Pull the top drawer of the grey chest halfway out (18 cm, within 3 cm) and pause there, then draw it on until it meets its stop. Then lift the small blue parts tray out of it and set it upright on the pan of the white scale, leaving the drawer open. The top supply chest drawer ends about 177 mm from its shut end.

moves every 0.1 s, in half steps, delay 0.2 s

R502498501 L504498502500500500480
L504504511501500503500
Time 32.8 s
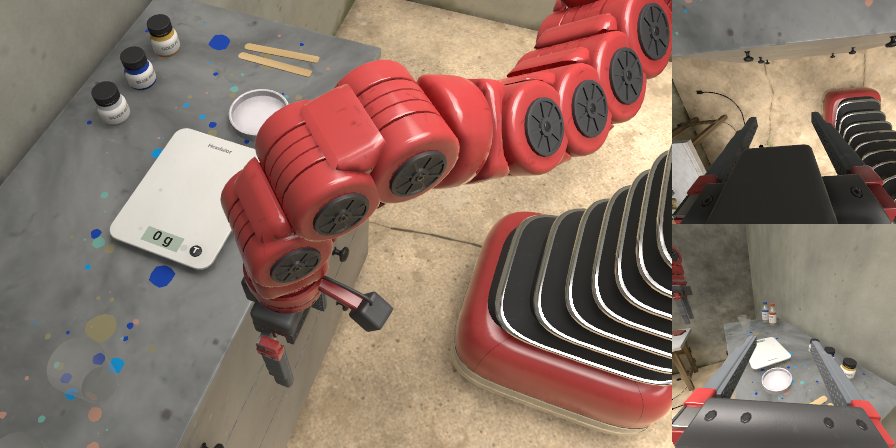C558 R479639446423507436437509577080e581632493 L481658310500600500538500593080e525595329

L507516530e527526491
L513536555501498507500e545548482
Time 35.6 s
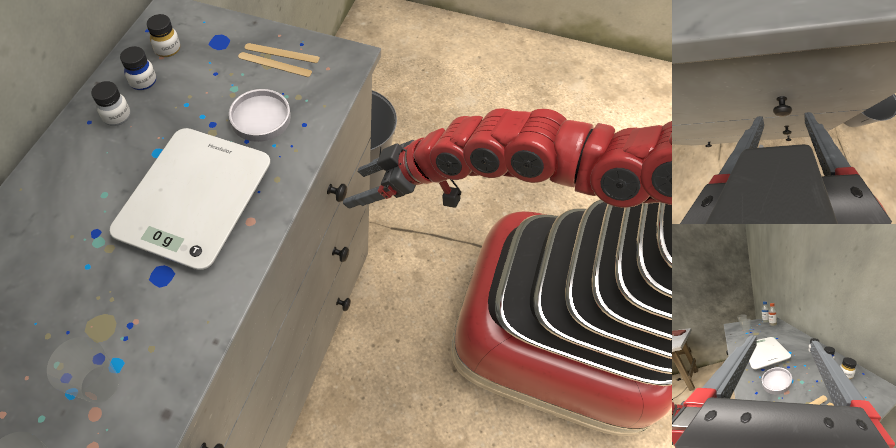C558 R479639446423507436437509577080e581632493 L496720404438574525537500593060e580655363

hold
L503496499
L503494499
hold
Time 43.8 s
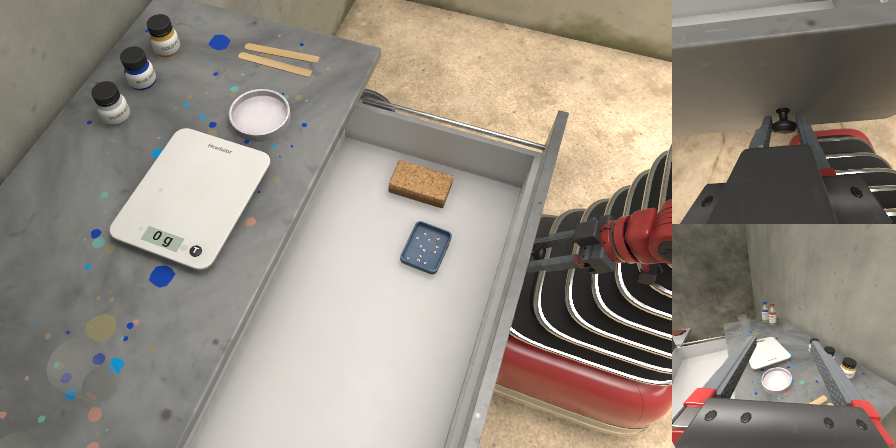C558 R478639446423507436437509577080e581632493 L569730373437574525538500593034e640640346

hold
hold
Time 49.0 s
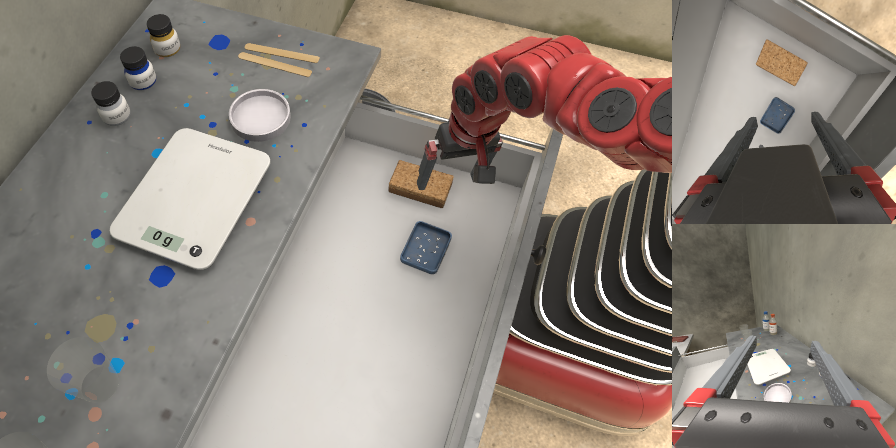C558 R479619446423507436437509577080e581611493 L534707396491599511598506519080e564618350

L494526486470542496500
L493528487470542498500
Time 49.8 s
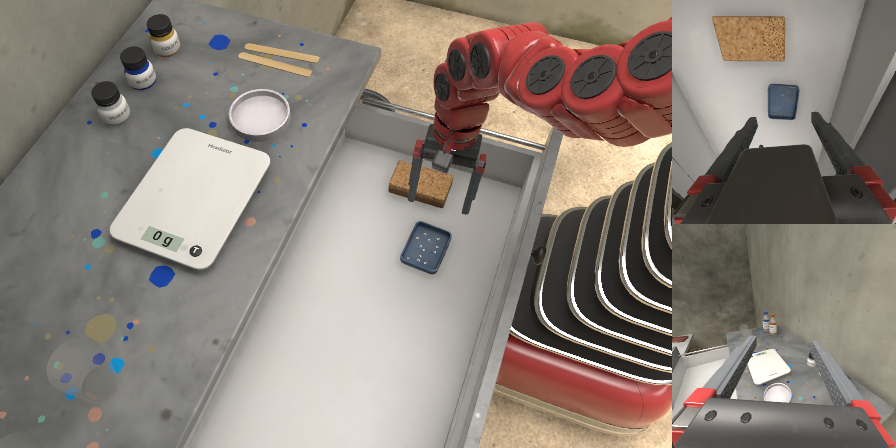C558 R479619446423507436437509577080e581611493 L531717392493598482596502472080e554624366

L496542487
L498522490
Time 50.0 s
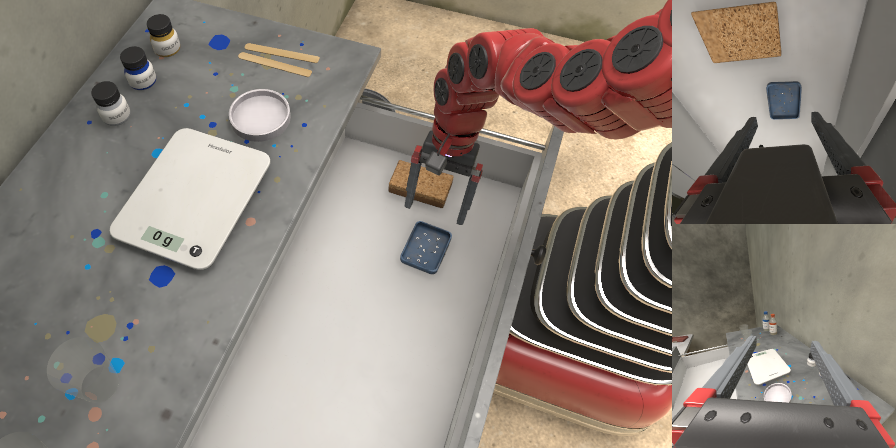C558 R479619446423507436437509577080e581611493 L529723390489596475592500460080e554627370

L501506498499504502500
hold
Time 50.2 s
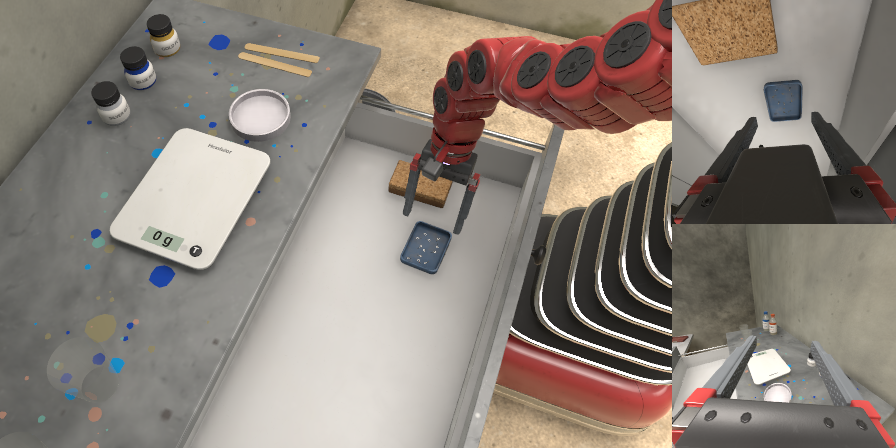C558 R479619446423507436437509577080e581611493 L529727389487595472590500457080e555630373

hold
hold
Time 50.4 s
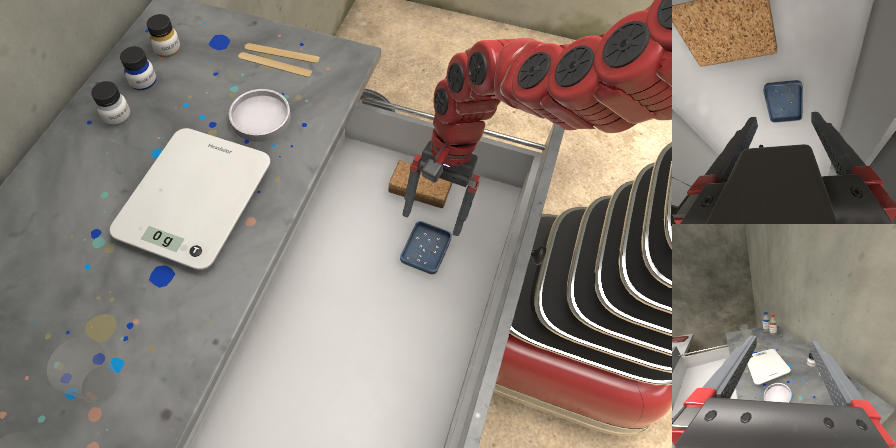C558 R479619446423507436437509577080e581611493 L529728389487595472590500457080e555630374

L501514494500498500500
L499532488500496500500
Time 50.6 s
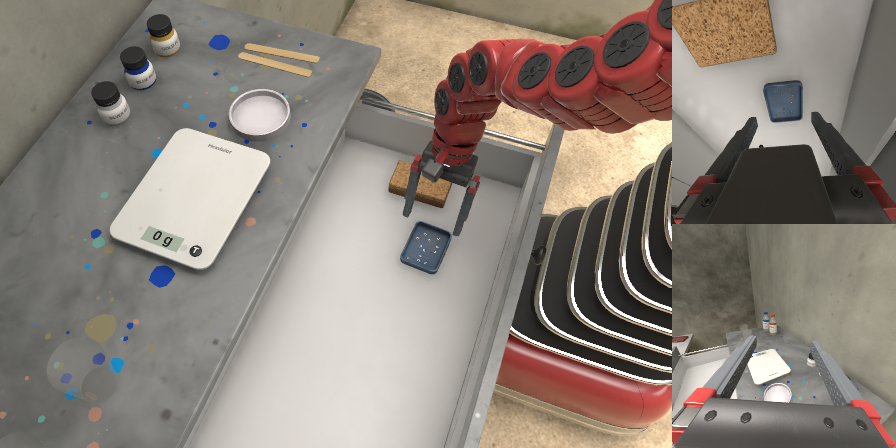C558 R479619446423507436437509577080e581611493 L529728389486595472590500456080e555630374

L499552484
L495558487
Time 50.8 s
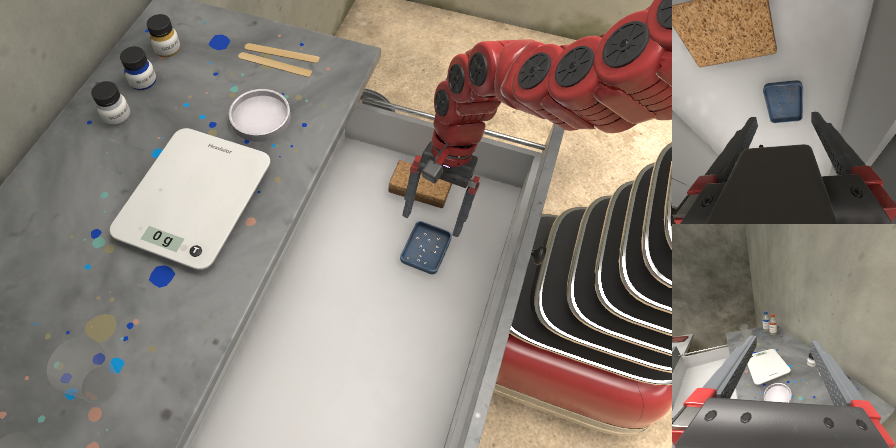C558 R479619446423507436437509577080e581611493 L529728389486595472590500456080e555630374

L497554487
L499544488
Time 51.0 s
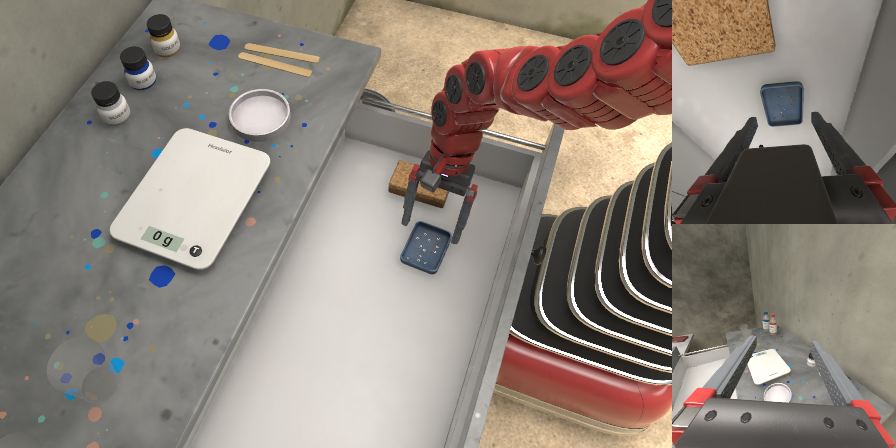C558 R479619446423507436437509577080e581611493 L528733387487595472590500457080e556632376

L497536492
L498530495
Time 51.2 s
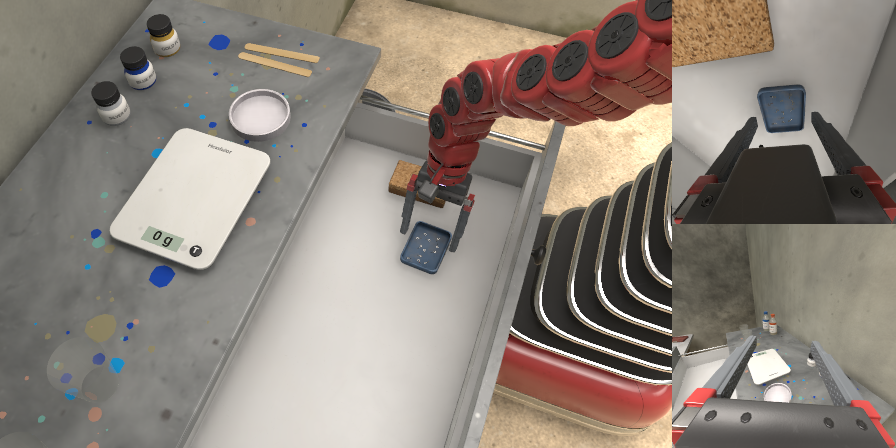C558 R479619446423507436437509577080e581611493 L528737386487595472591499458080e557635379

L501520494
hold
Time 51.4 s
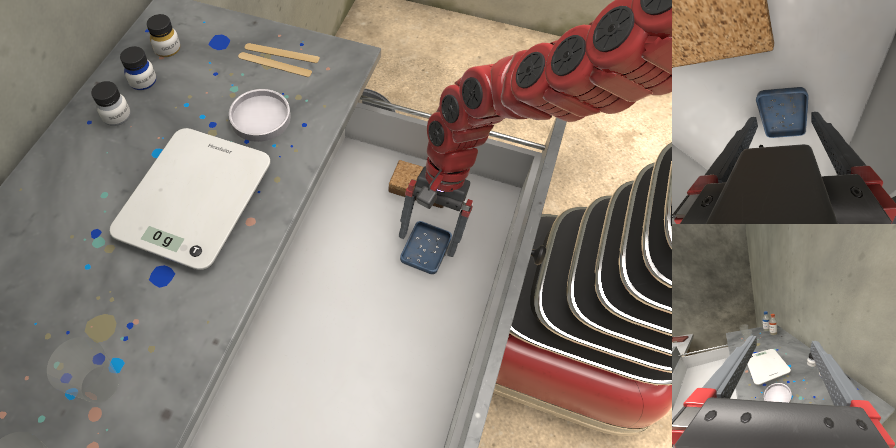C558 R479619446423507436437509577080e581611493 L528740386487595472591500457080e557636381

hold
L501498498500500500495
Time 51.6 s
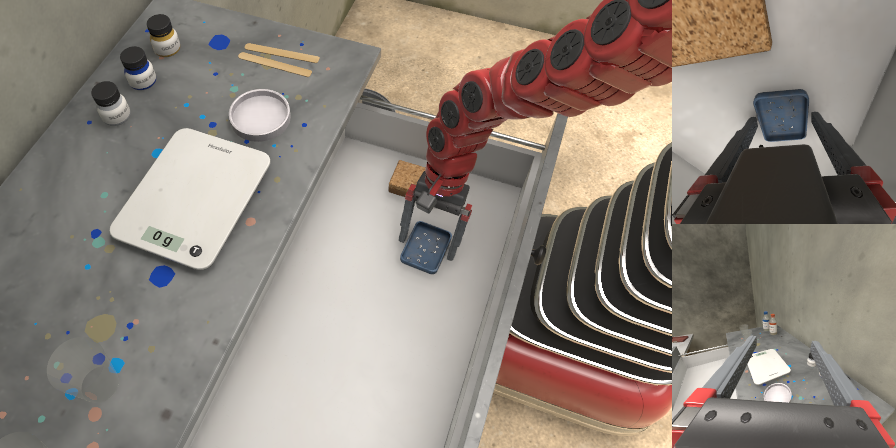C558 R479619446423507436437509577080e581611493 L528743385487595472590500457080e558637384

hold
hold
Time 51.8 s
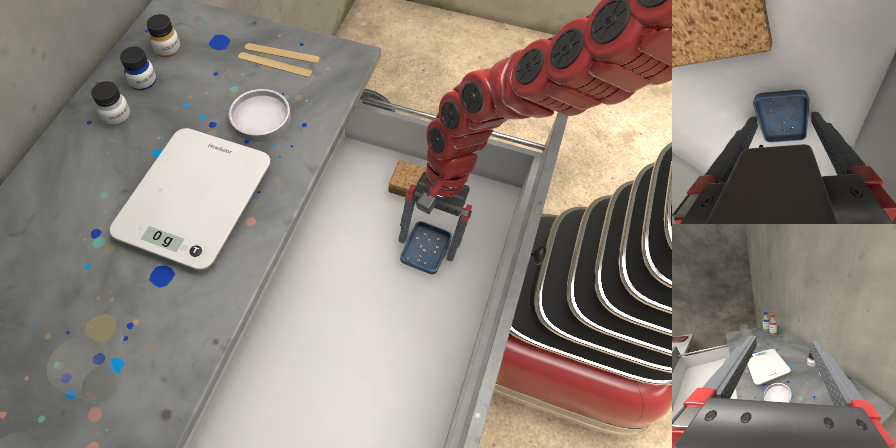C558 R479619446423507436437509577080e581611493 L528743385487595472590500457080e558637384

L500498500500500500495
hold
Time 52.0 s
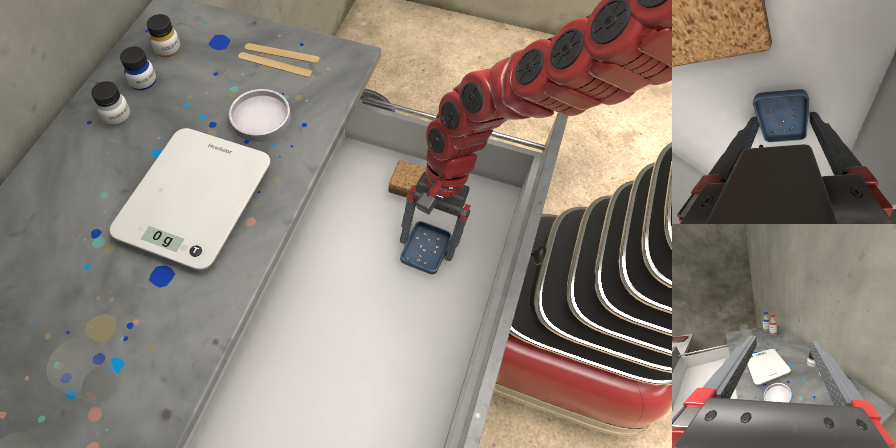C558 R479619446423507436437509577080e581611493 L528743385487595472590500457075e558637384

L501498498500500500496
hold
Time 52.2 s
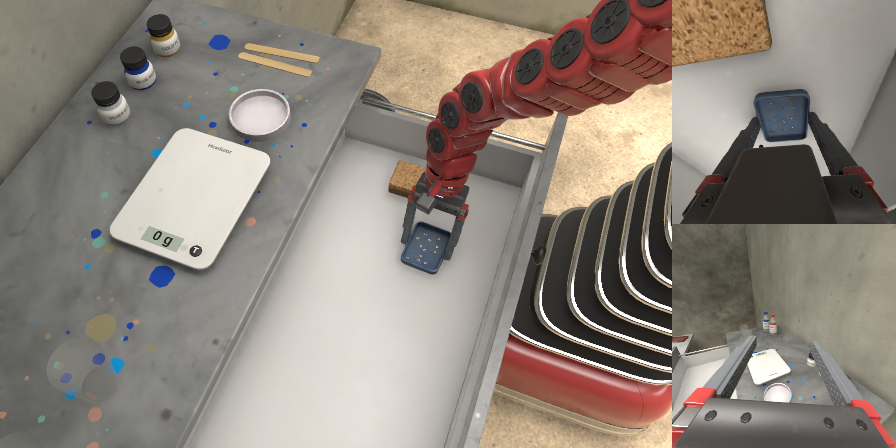C558 R479619446423507436437509577080e581611493 L528743385487595472590500457070e558637384

L503498499500500500495
hold
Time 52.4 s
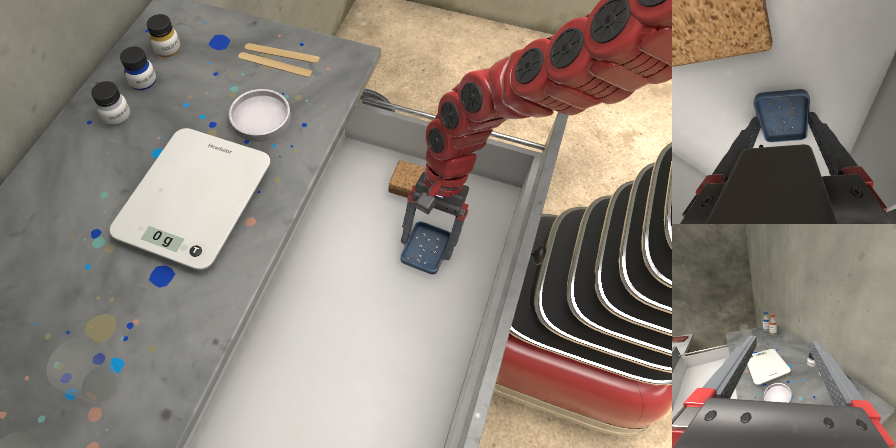C558 R479619446423507436437509577080e581611493 L528743385487595472590500457069e558637385

hold
hold
L500482500
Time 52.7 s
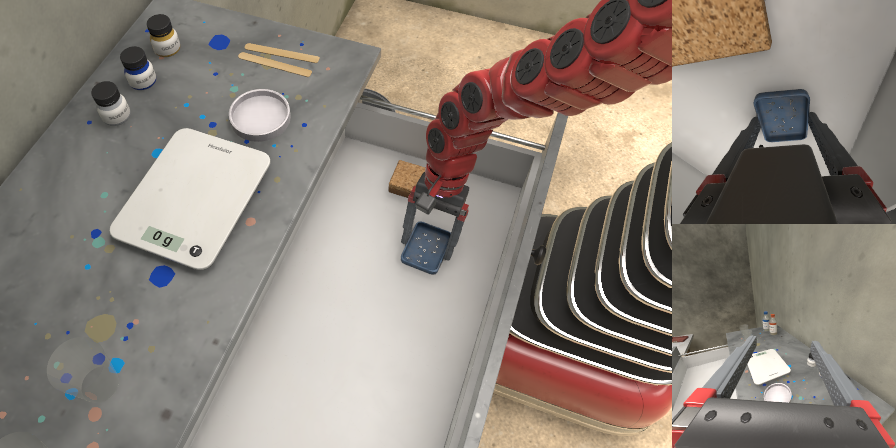C558 R479619446423507436437509577080e581611493 L528743385487595472590500457069e558637384

L496466498
L488444496
L481428497502500501500
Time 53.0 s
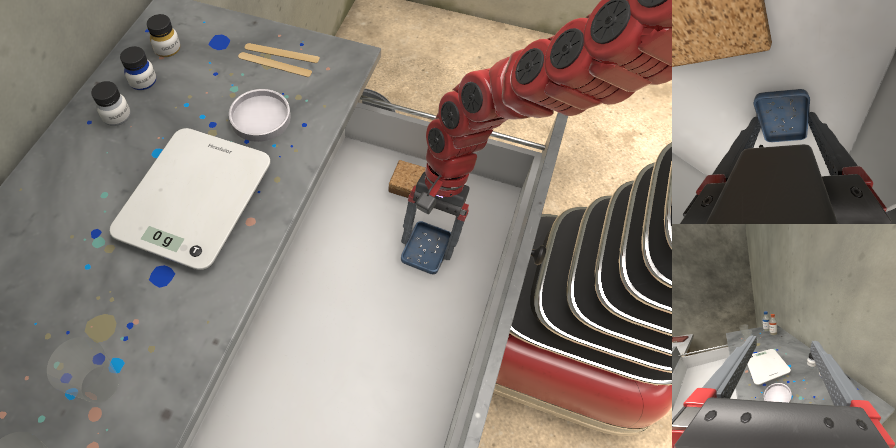C558 R479619446423507436437509577080e581611493 L528743385487595472590499457069e558637384

L467410490e459448439
L452396489500502500500
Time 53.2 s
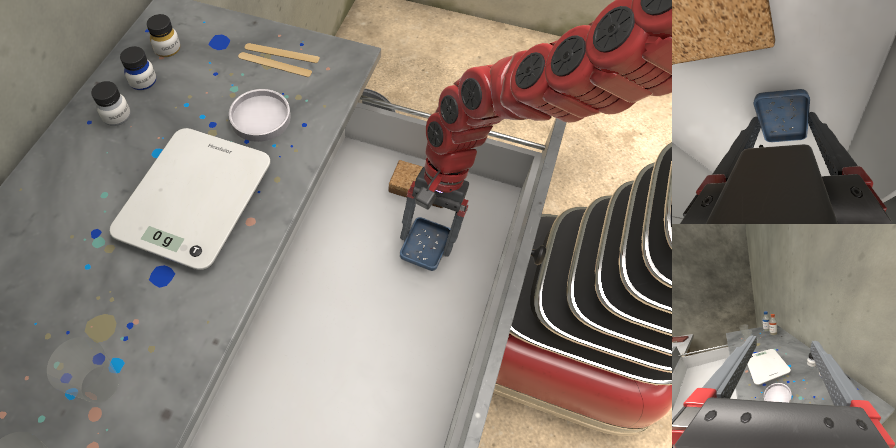C558 R479619446423507436437509577080e581612493 L527739385487595472590500457069e557636380

L438388485500504500500
L428386484498506499500
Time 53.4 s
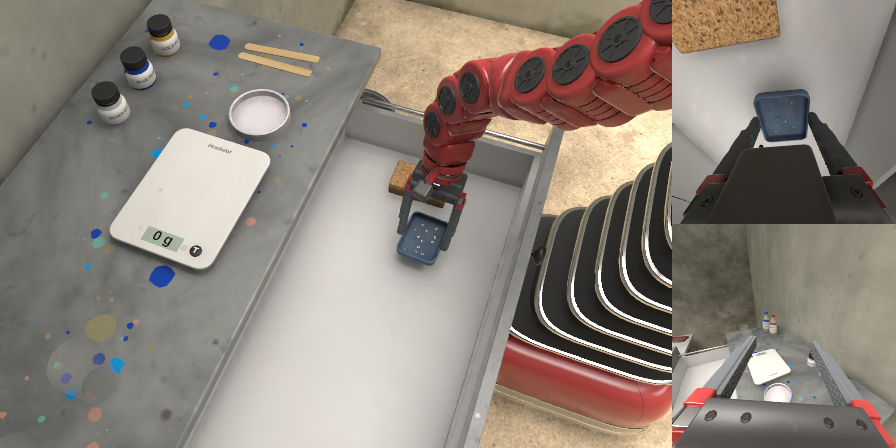C558 R479619446423507436437509577080e581612493 L525732385486595472590500457069e554632375

L419386482498510499500
L417388483498516499500e459432475
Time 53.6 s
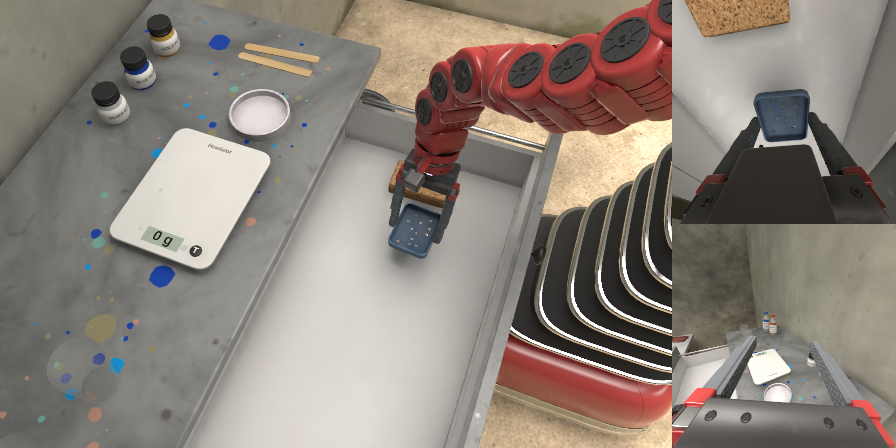C558 R479619446423507436437509577080e581612493 L520724384486595473590501457069e550626370

L414388484500522500500e472444475
L411388482500528500500e481454475
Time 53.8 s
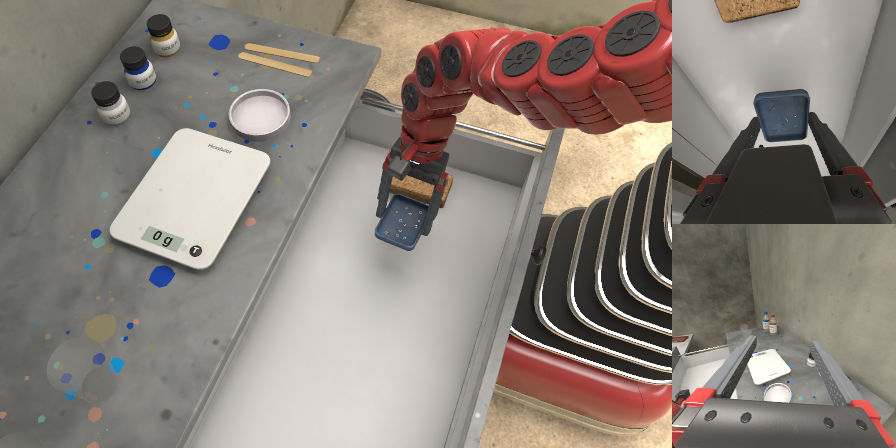C558 R479619446423507436437509577080e581612493 L514715383486595473589500455069e546620367

L408388483500534500500e485462477
L401392484500540500500e481470484
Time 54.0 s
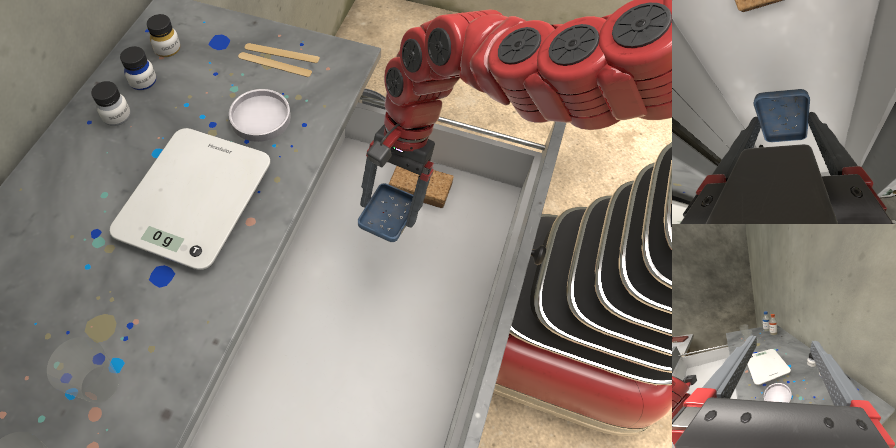C558 R479619446423507436437509577080e581612493 L507706382485595473587500450069e543615365

L393400487499544502500e474478494
L381410492499546502500e462482508
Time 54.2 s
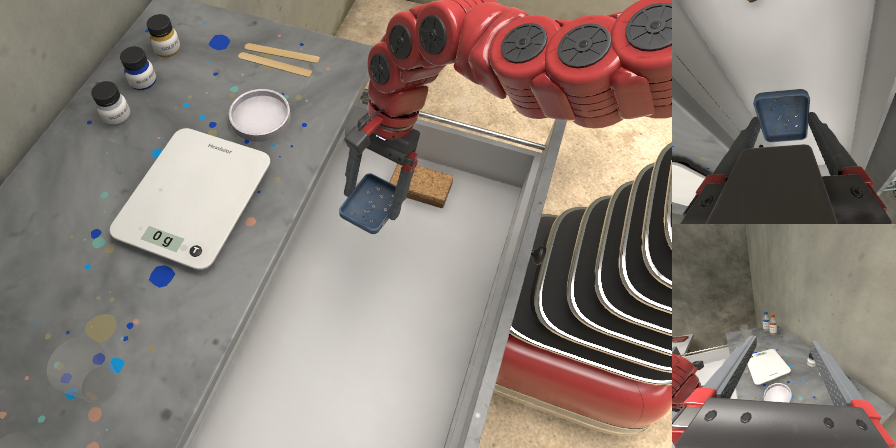C558 R479619446423507436437509577080e581612493 L502700381483595475583500445069e542612363

L375428496499546502500e447480521
L368442506499544502500
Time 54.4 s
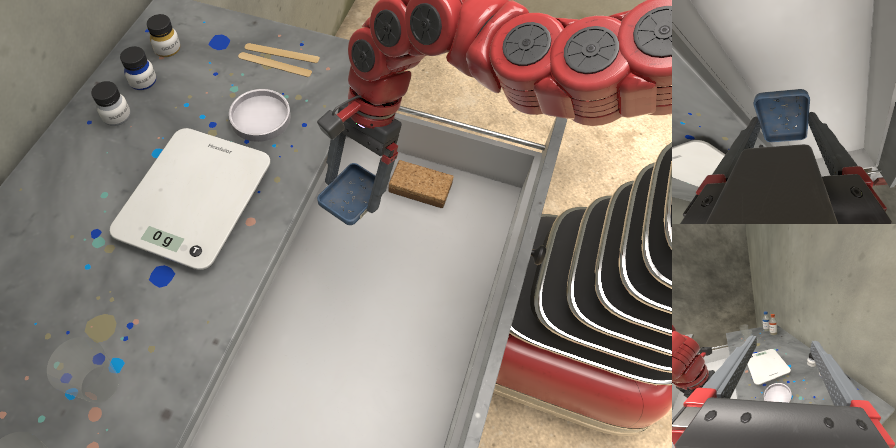C558 R479619446423507436437509577080e581612493 L492689380480595477575500433069e540610362

L366458509501542503500
L368468515501540503500
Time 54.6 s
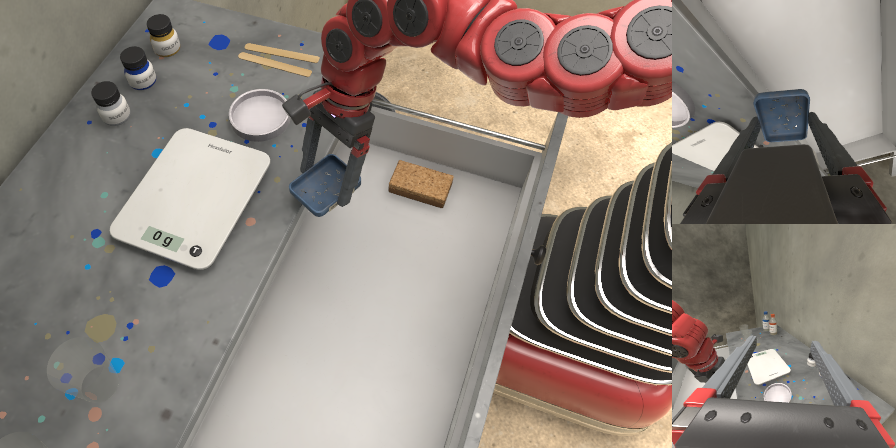C558 R479619446423507436437509577080e581612493 L482683379477595480566499424069e537608363

L373480517500536504500
L382490517500532504500
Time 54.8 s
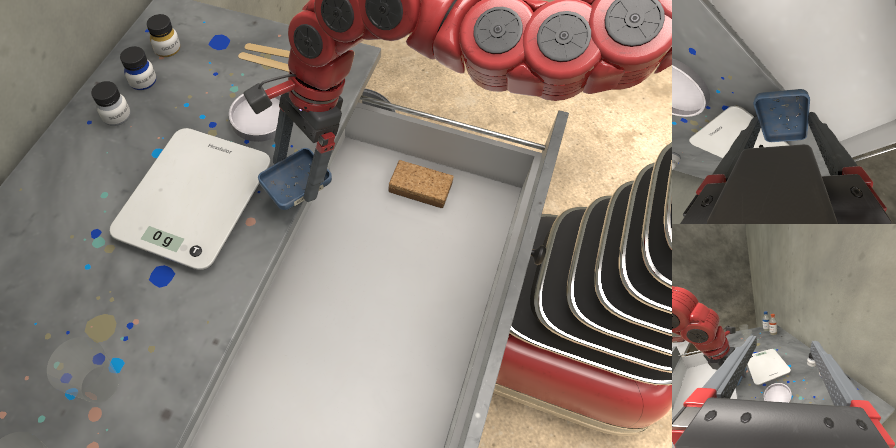C558 R479619446423507436437509577080e581612493 L474680380476595482558500419069e531606367

L398506516498528504500
L414516515499526502500e421468597
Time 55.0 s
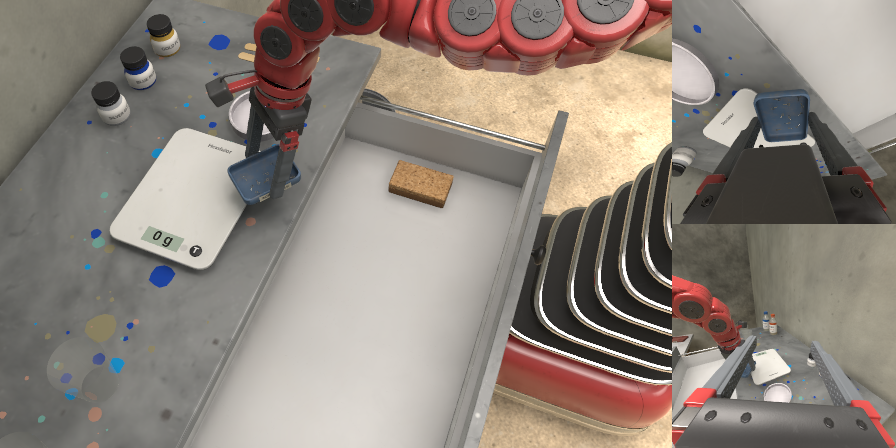C558 R479619446423507436437509577080e581612493 L463678380474596485549500413069e525604372

L436524517497522501500e425468579
L453522514497518501500e436468553
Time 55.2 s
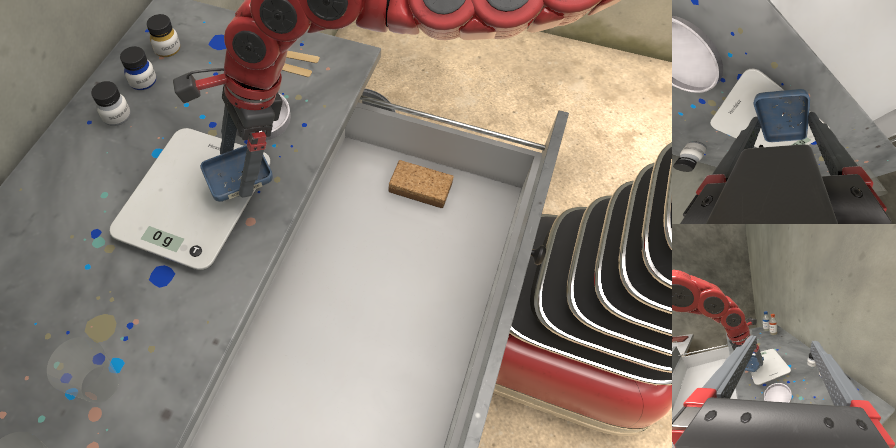C558 R479619445423507436437509577080e581611493 L451678381472595489540501409069e519601381

L472514511e454474533
L487506504499506502500e473482518
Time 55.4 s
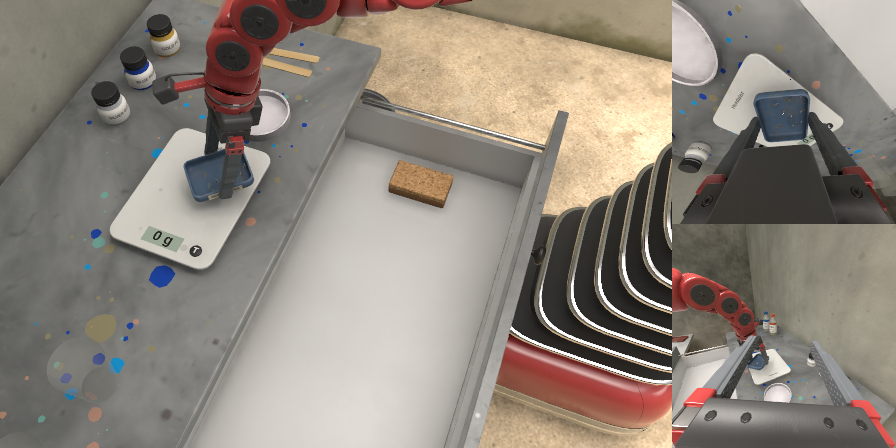C558 R479619446423507436437509577080e581612493 L445680383472595490535501406069e512599387

hold
R503496499 L503498499
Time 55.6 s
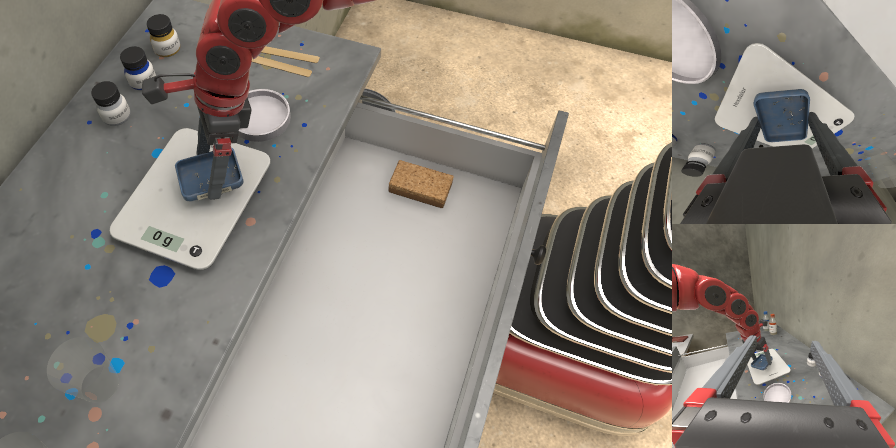C558 R479619446423507436437509577080e581612493 L442682384472595491531500405069e508597391

hold
hold
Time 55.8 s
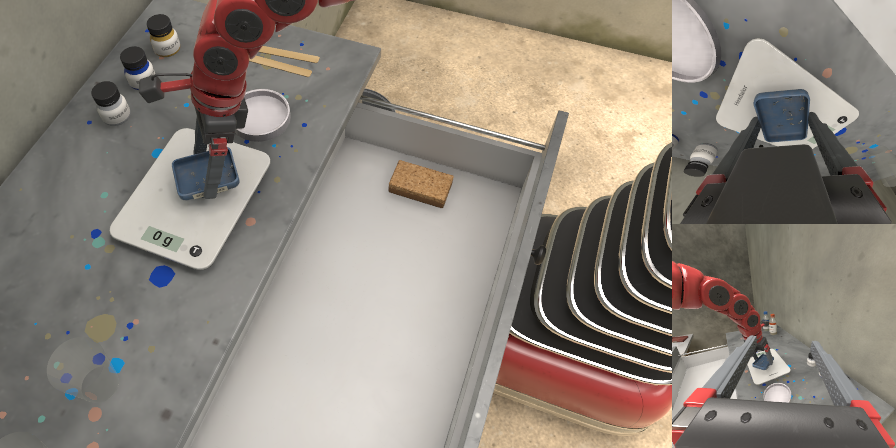C558 R479619446423507436437509577080e581612493 L441682384471595491530500404069e507596392

L501510498
L499522497
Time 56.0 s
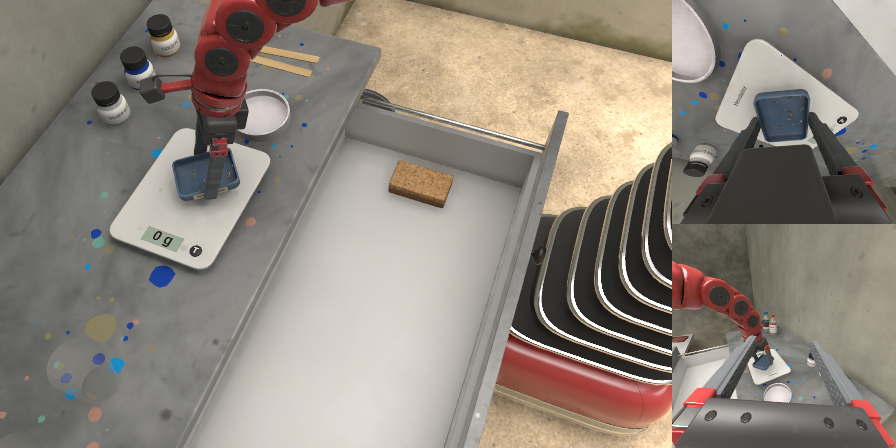C558 R479619446423507436437509577080e581612493 L441682384471595491530500404069e507596392

L498528499
L497522501
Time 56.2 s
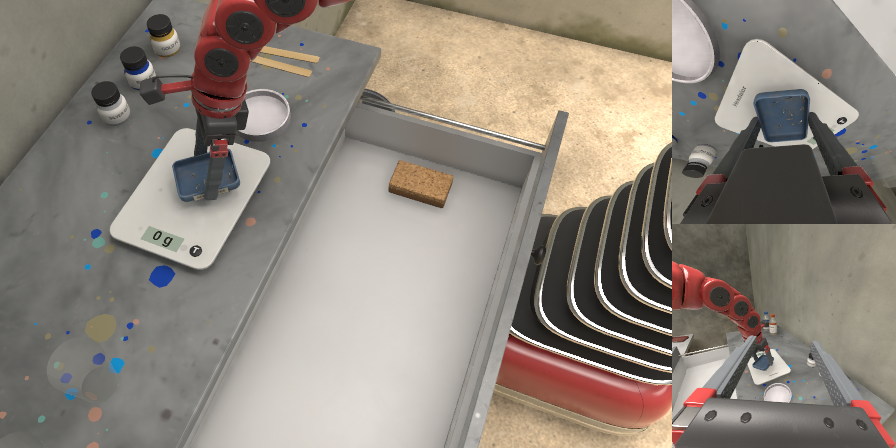C558 R479619446423507436437509577080e581611493 L441683384471595491530500405069e507596392

R503498499 L502514501
R503498499
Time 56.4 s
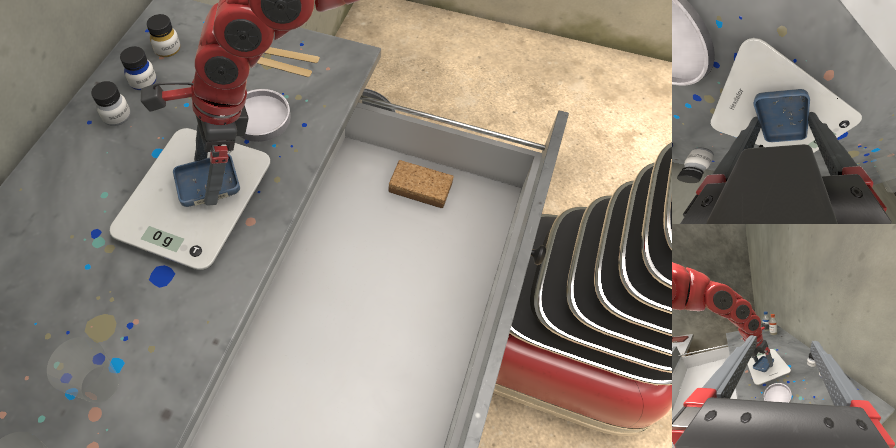C558 R479619446423507436437509577080e581611493 L440686384471595491530500405069e505596392

hold
hold
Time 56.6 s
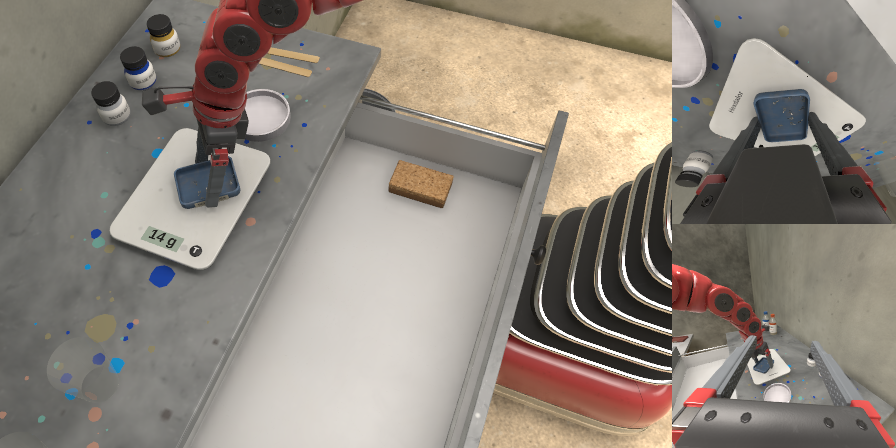C558 R479619446423507436437509577080e581611493 L440687384471595491530500405069e504596392

hold
L503498499500500500511
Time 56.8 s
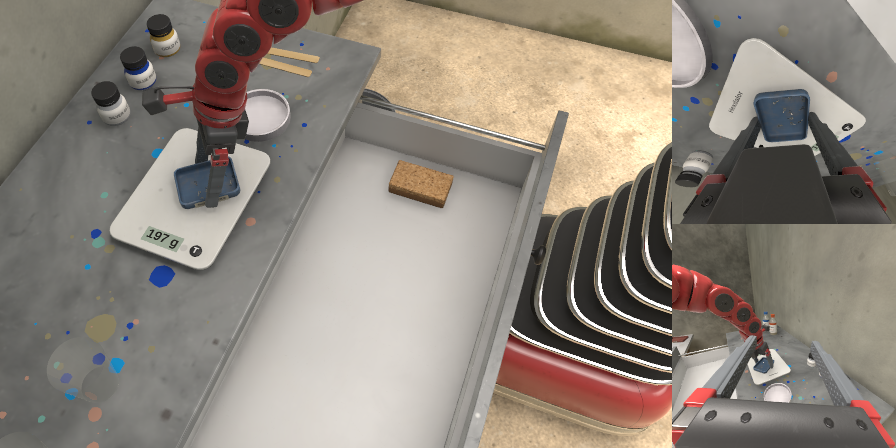C558 R479619446423507436437509577080e581612493 L440687384471595491530500404069e504596391

hold
hold
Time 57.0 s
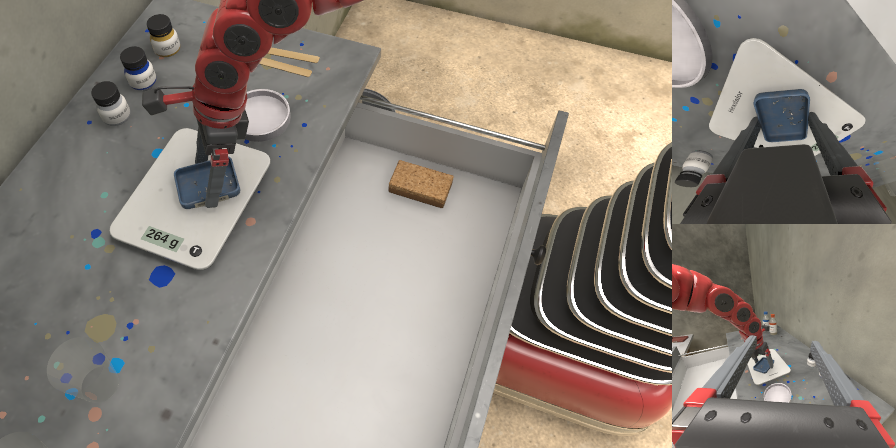C558 R479619446423507436437509577080e581612493 L440687384471595491530500405069e504596391

hold
hold
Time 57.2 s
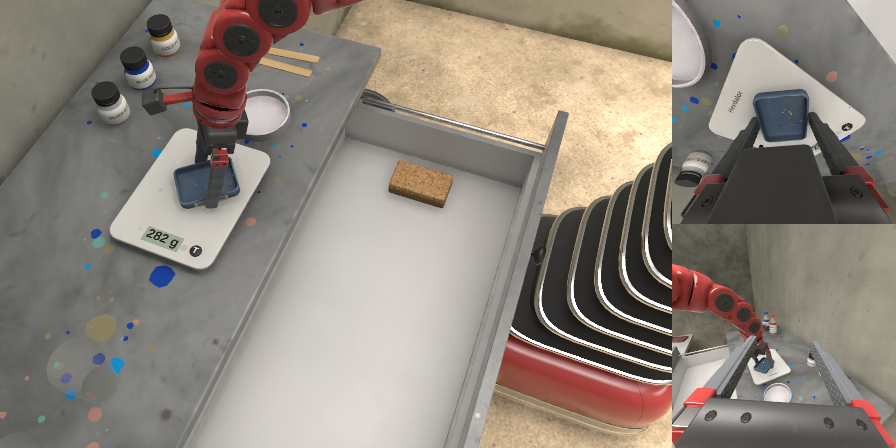C558 R479619446423507436437509577080e581612493 L440687384471595491530500405078e503596391

hold
L506490501
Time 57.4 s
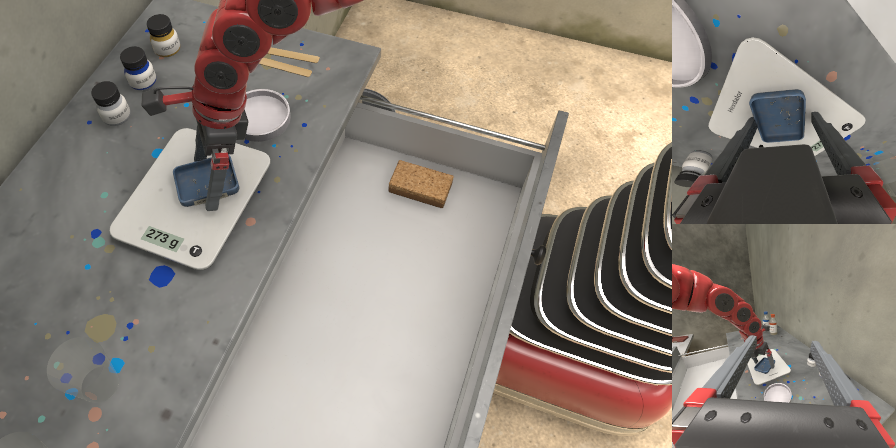C558 R479619446423507436437509577080e581612493 L440687384471595491530500405080e503596391

L513476502e512488512
L521458504e521476521
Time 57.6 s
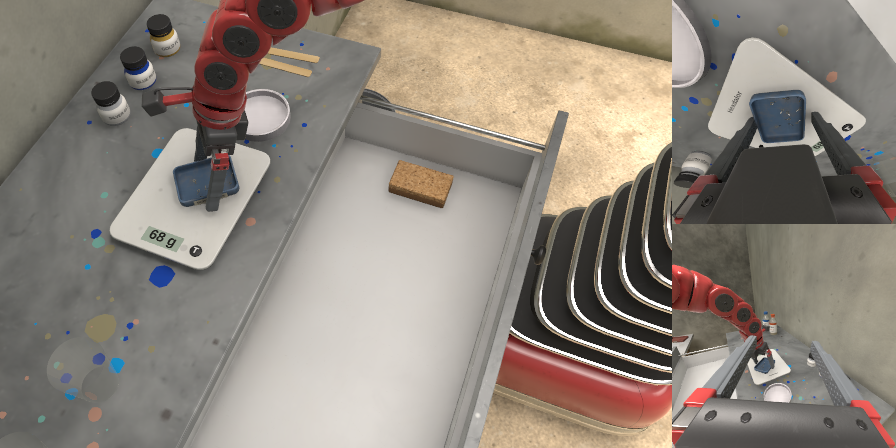C558 R479619446423507436437509577080e581612493 L440687384471595491530500405080e503596391

L530438502500498500500e541478516
L538426505e558490500
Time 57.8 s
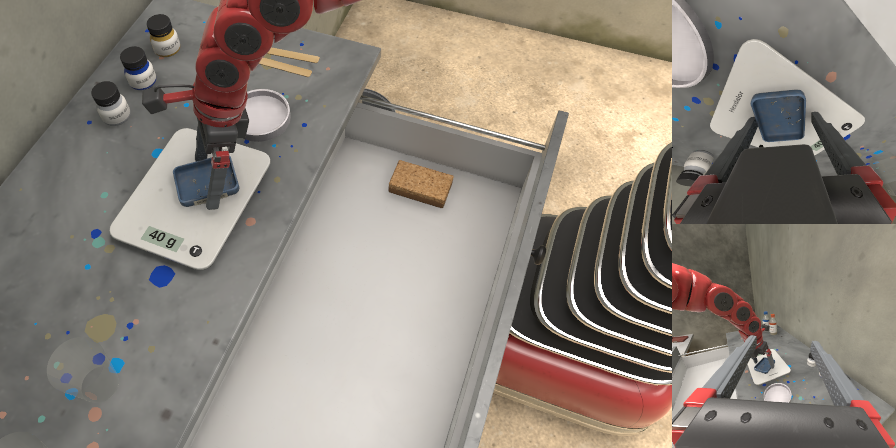C558 R479619446423507436437509577080e581612493 L441686384471595491530500404080e504596392

L539424506500500500500e561492490
L538428503e555488480
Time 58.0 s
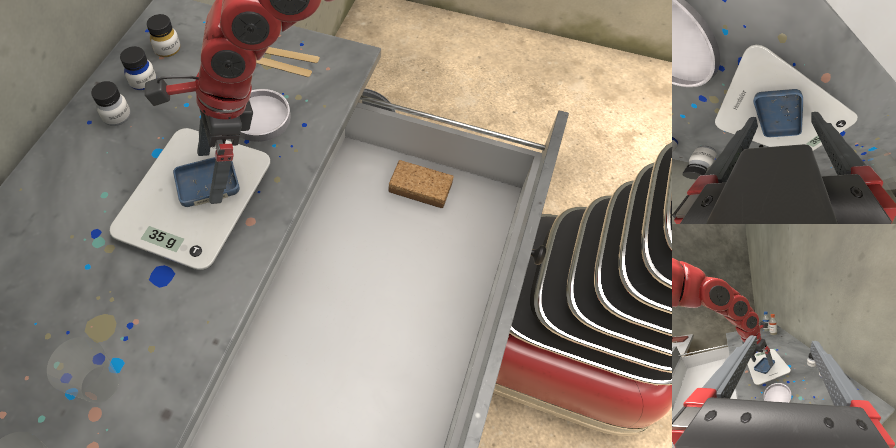C558 R479619446423507436437509577080e581612493 L443682384471595491530500405080e507594394

L530430504499502502500e543490459
L528440503e531500433
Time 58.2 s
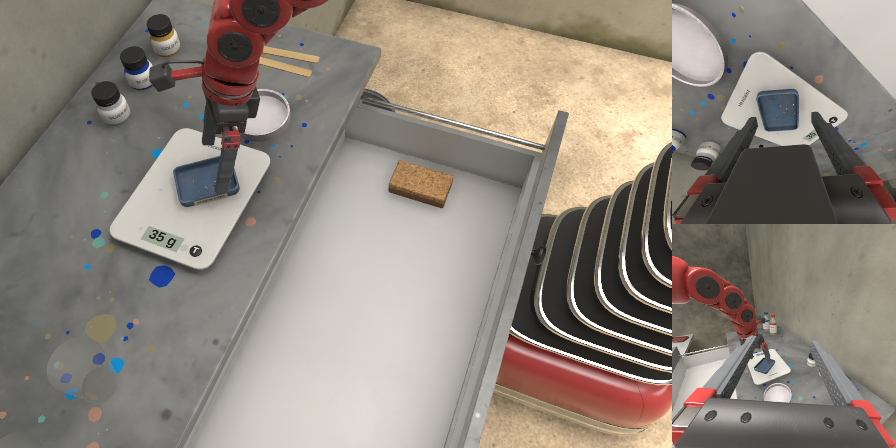C558 R479619446423507436437509577080e581612493 L446675384470595491530500405080e512593393

L530452504e522506419
L532472503e513508433
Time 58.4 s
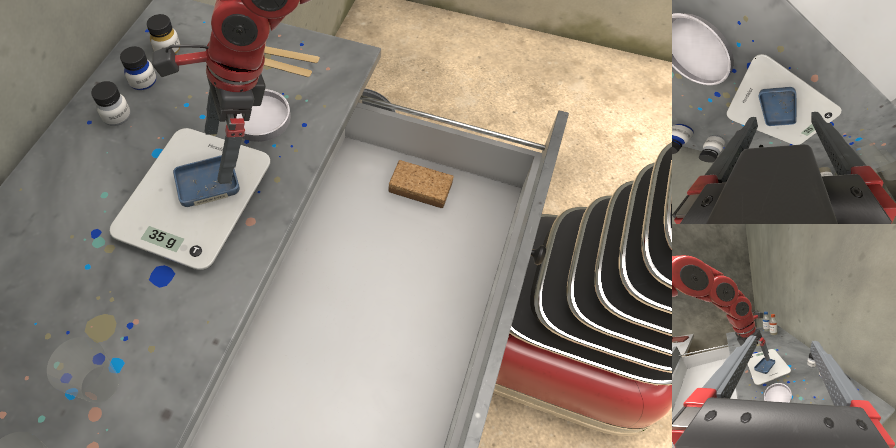C558 R479619446423507436437509577080e581612493 L448670385469595491530501405080e517592390

L527488500502500496500
R503498499
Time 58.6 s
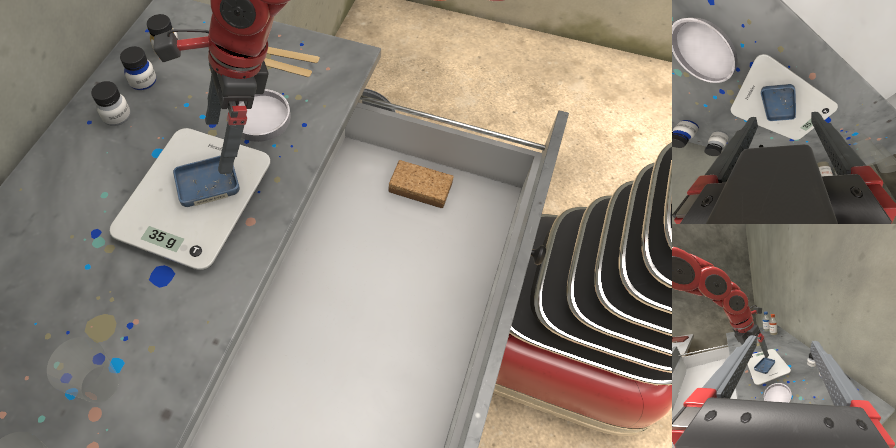C558 R479619446423507436437509577080e581612493 L450666385469595490529500404080e519592384

hold
L504498500
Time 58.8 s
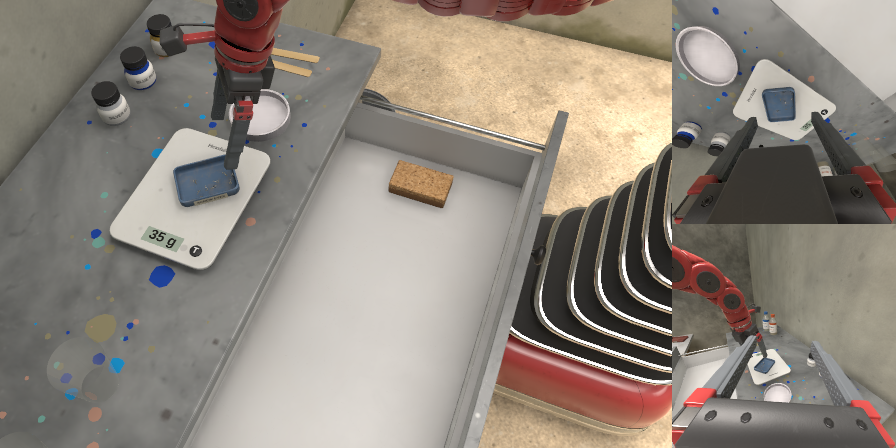C558 R479619446423507436437509577080e581612493 L451665386469595491529500404080e520593379

R503498499
L503498499
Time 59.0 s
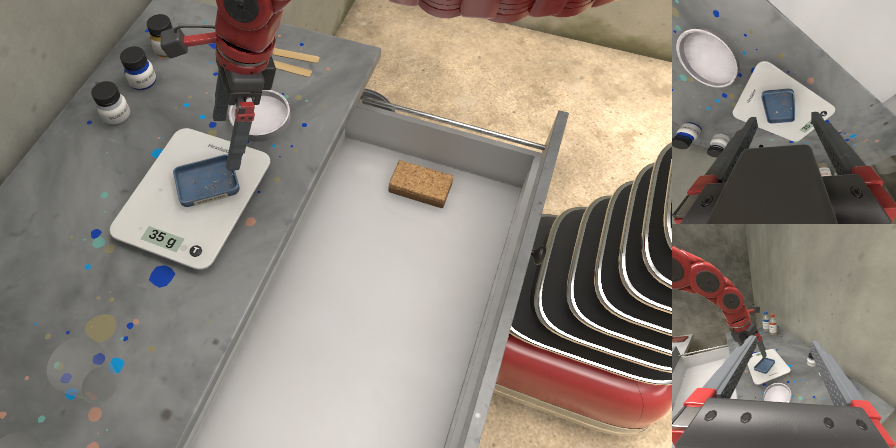C558 R479619446423507436437509577080e581612493 L452665385470595491530500404080e520593378

hold
hold
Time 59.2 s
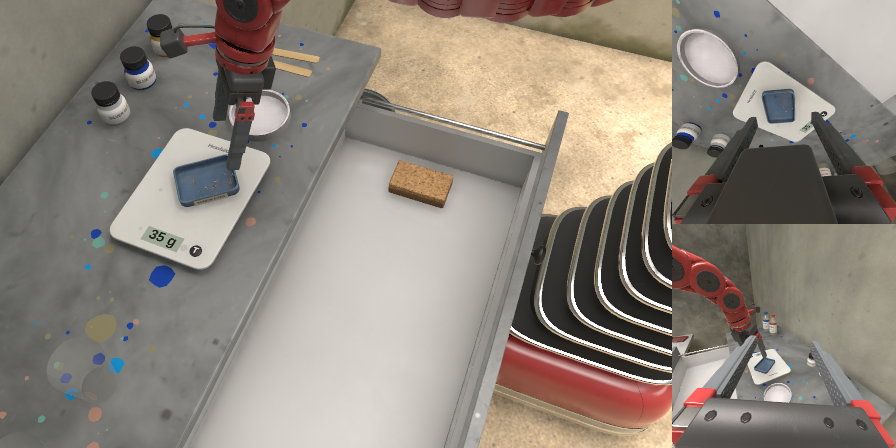C558 R479619446423507436437509577080e581612493 L452665385470595491530500404080e520593378

hold
hold
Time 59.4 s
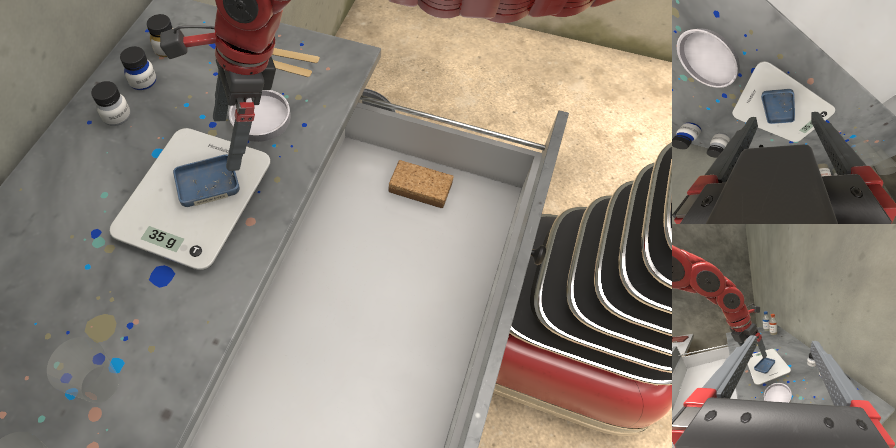C558 R479619446423507436437509577080e581612493 L452665385470595491530500405080e520593378

hold
hold
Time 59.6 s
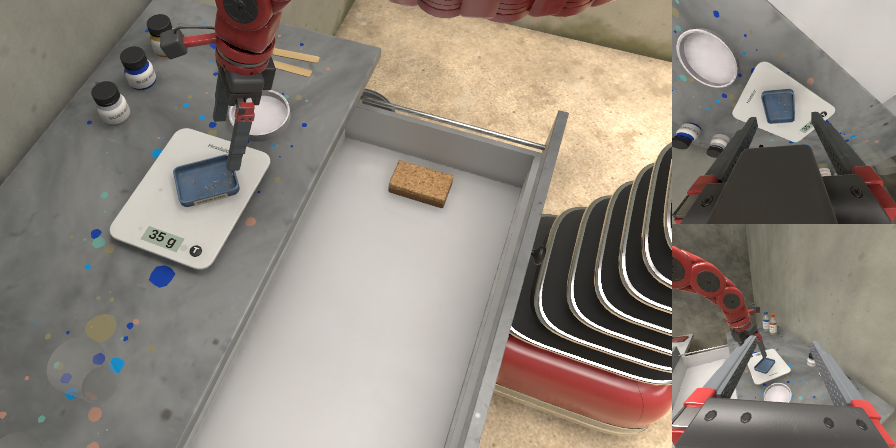C558 R479619446423507436437509577080e581612493 L452665385470595491530500405080e520593378

hold
hold
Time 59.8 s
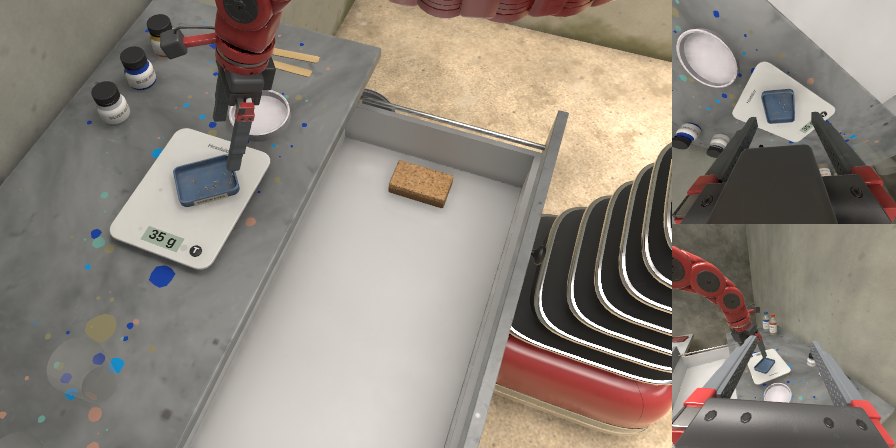C558 R479619446423507436437509577080e581612493 L452665385470595491530500405080e520593378

done
